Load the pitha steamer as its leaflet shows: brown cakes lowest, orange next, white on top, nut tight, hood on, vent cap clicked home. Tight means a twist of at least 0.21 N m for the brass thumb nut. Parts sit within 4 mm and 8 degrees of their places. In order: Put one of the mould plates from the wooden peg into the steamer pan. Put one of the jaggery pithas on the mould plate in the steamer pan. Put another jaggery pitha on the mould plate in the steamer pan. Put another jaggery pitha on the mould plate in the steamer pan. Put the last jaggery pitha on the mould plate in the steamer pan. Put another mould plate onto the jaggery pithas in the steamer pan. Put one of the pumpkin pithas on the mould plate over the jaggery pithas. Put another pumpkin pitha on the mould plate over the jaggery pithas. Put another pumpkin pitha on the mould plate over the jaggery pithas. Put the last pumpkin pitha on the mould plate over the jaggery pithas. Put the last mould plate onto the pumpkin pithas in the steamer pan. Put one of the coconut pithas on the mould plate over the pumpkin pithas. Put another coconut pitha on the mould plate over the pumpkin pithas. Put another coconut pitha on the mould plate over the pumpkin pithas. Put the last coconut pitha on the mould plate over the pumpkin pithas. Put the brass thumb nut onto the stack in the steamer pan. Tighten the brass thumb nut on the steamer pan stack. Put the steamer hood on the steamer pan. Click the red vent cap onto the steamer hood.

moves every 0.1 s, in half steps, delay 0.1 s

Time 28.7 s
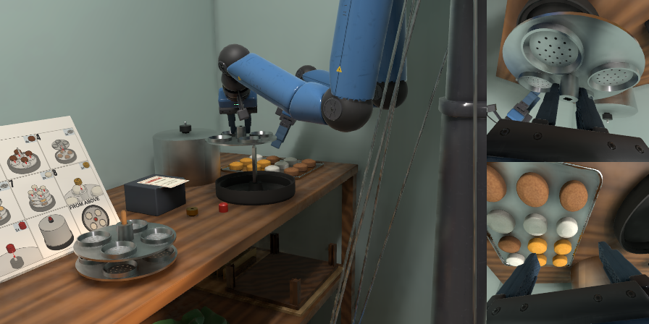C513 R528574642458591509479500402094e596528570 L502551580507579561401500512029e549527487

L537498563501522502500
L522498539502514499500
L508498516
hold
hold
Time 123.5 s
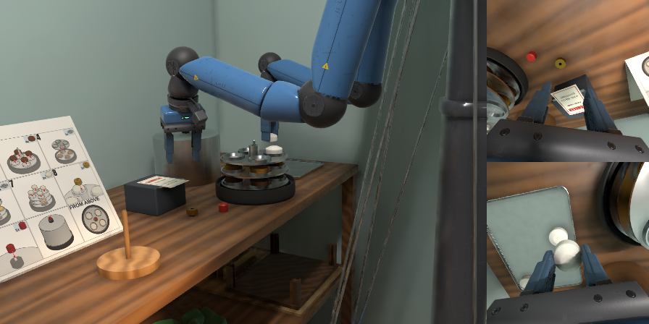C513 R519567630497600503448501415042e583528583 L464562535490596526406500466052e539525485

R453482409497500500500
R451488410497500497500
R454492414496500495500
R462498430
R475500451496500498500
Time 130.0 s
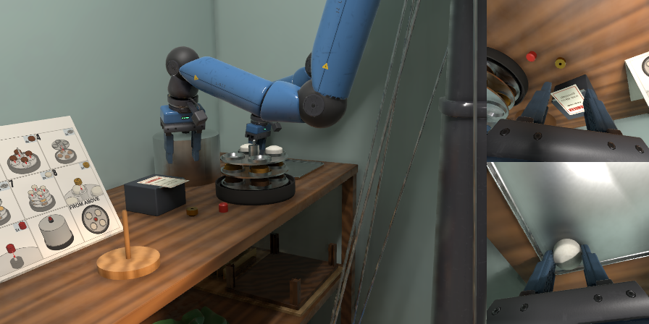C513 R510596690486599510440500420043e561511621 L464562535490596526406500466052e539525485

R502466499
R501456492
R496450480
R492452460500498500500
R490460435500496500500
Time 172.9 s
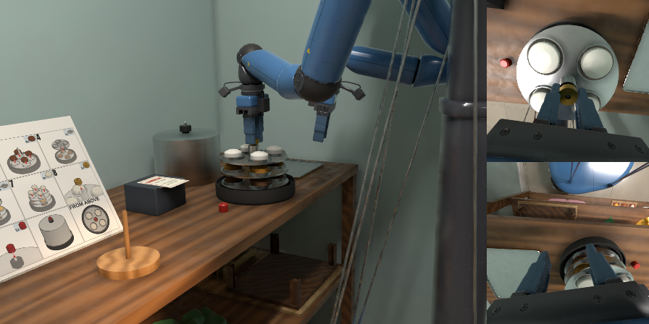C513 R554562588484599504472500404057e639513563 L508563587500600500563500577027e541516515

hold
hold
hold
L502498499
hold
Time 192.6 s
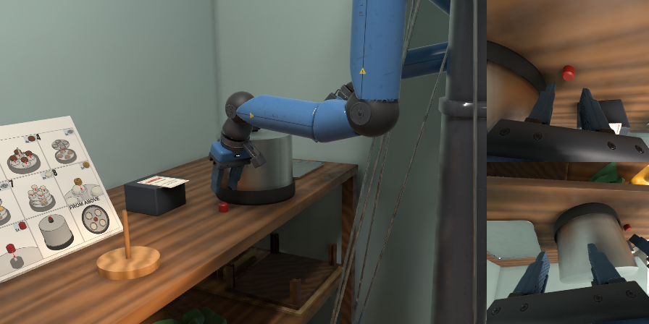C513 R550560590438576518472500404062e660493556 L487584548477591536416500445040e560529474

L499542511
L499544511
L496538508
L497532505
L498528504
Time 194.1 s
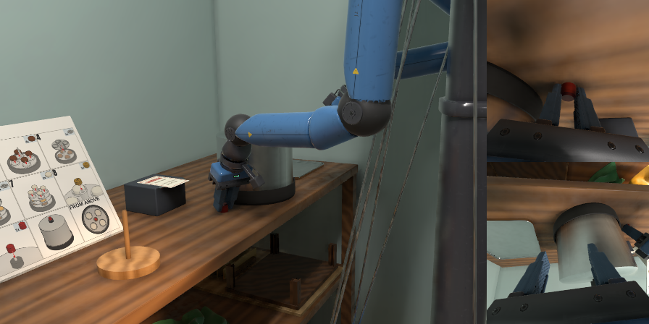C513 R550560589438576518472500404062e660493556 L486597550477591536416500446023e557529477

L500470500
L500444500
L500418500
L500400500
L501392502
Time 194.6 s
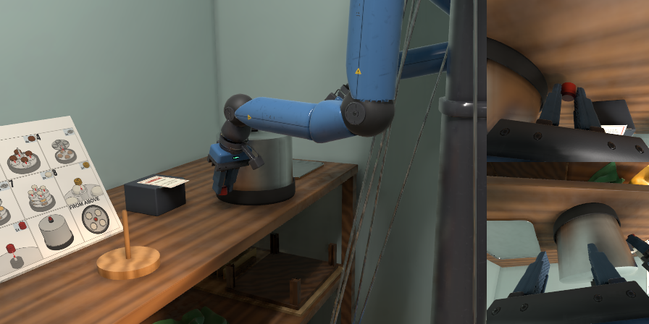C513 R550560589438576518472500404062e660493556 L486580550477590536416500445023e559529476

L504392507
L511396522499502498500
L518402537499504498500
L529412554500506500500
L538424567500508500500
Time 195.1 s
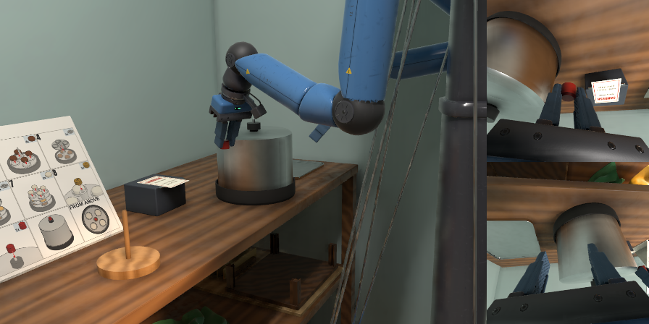C513 R550560589438576518472500404062e660493556 L489555556478591536415500447023e555528480

L544440578500508500500
L549456587500510500500
L550472591500510500500
L550482588502510499500
L541488570502508499500
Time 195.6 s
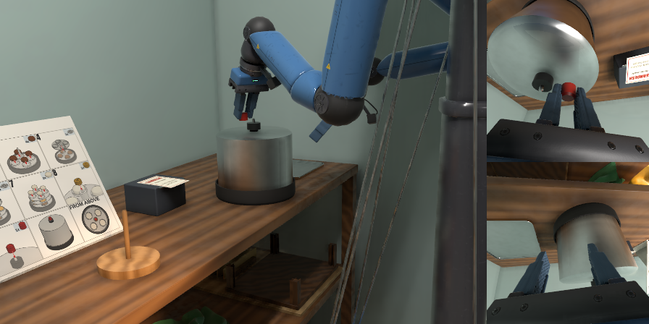C513 R550560589438576518472500404062e660493556 L502542578480591537411499454023e549526493

L530492551500506500500
L516496526
hold
hold
hold
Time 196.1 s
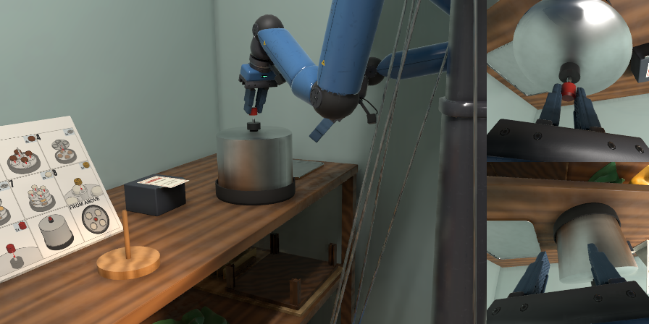C513 R550560589438576518472500404062e660493556 L507541588482591538410499457023e548524501

hold
hold
L501506502
L503514500
L502516499
L500512500
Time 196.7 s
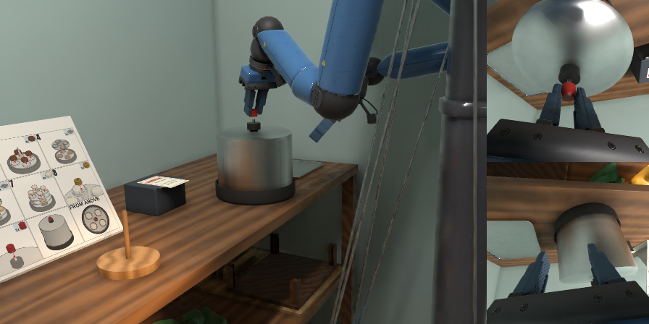C513 R550560589438576518472500404062e660493556 L508542588482591538410499457023e548524500

L500506500
L500502500
hold
hold
L500506500
L500512500
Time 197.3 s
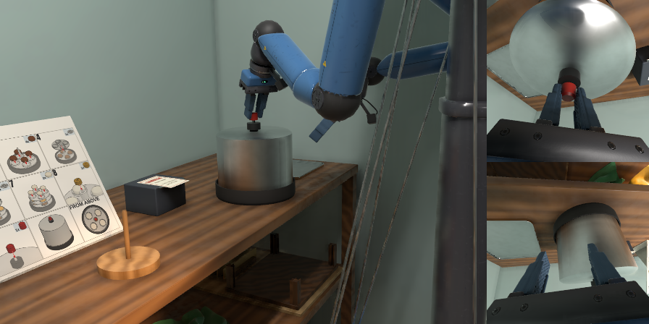C513 R550560589438576518472500404062e660493556 L508544588482591538410500457023e549524499

L500514500
L500512500
L500514500
L500518500
L500518500
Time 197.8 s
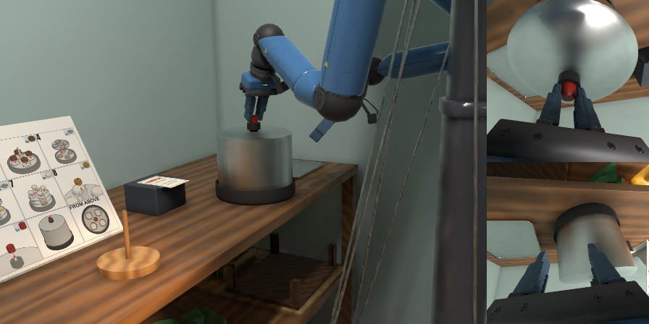C513 R551560589438576518472500404062e660493556 L508546588481590539410499457023e549525498

L500516500
L500510500
L500502500
L500496500
L500490500
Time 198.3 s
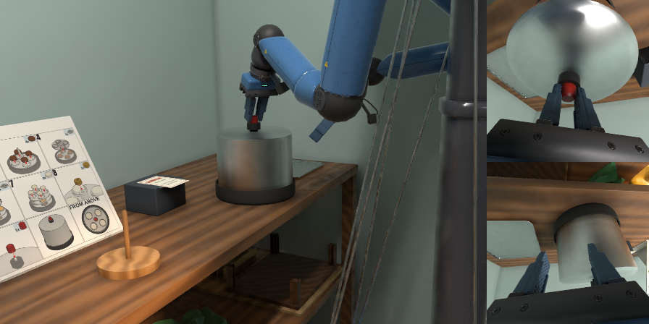C513 R550560589438576518472500404062e660493556 L508546588481590538410499457023e549525498

L500488500
hold
hold
hold
hold
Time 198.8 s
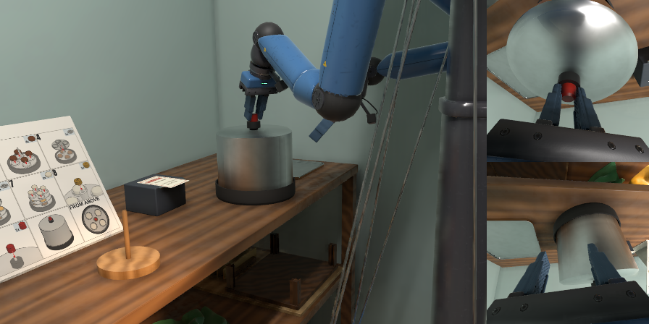C513 R550560589438576518472500404062e660493556 L508545588482591538410500457023e549524499

L500502500
L500508500500500500525
hold
L502500499
hold
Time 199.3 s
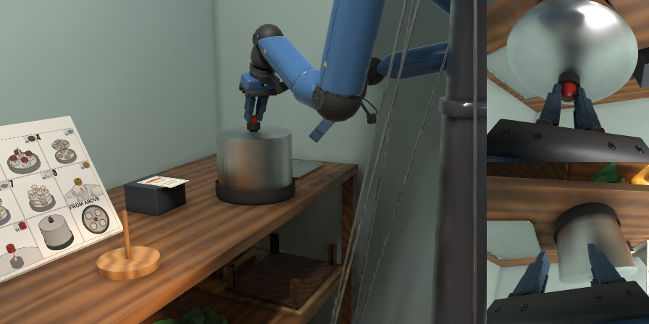C513 R550560589438576518472500404062e660493556 L507546588482591538410500457023e549525499

hold
hold
L500496500
L502472496
L505442491
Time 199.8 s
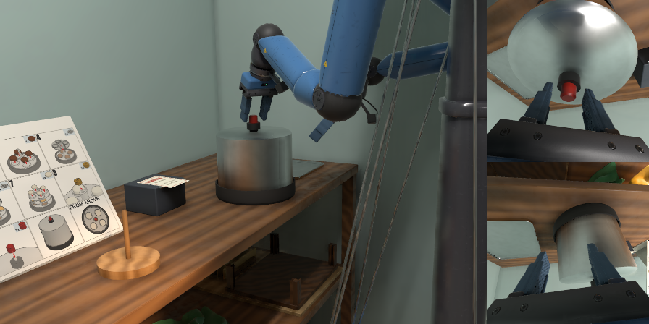C513 R550560589438576518472500404062e660493556 L508544587482591538410500457048e549524499

L507420484
L509410482
L507422486
L505444491
L502472496
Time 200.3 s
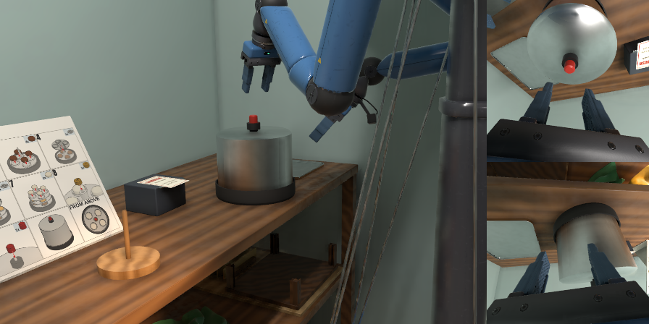C513 R550560589438576518472500404062e660493556 L510524584482591538410500457048e546522505

hold
hold
hold
L500498500
hold
hold
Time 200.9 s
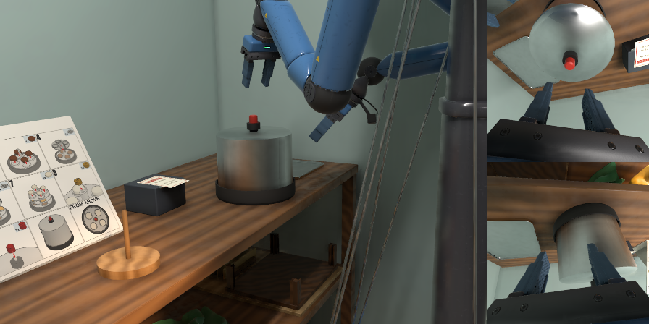C513 R550560589438576518472500404062e660493556 L510522583482591538410500457048e546521506

hold
hold
hold
hold
hold
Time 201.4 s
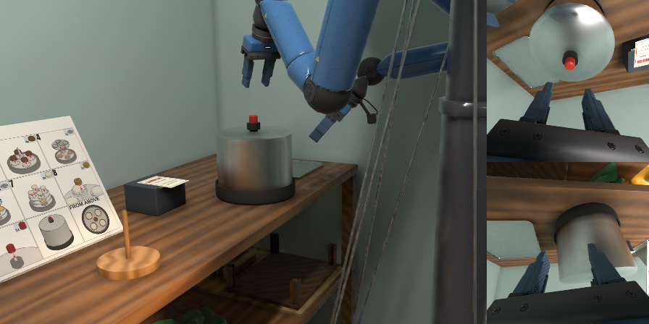C513 R550560589438576518472500404062e660493556 L510522583482591538410500457048e546521507

hold
hold
hold
hold
hold
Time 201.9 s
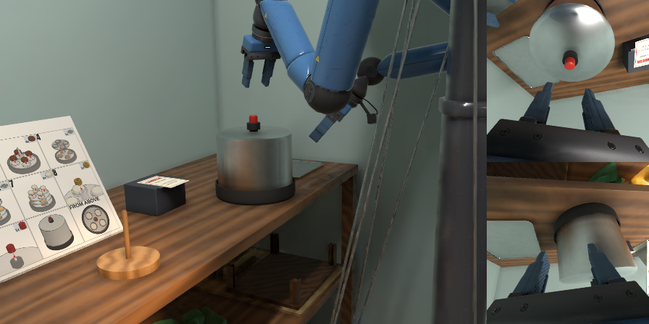C513 R550560589438576518472500404062e660493556 L510522583482591538410500457048e546521507

done
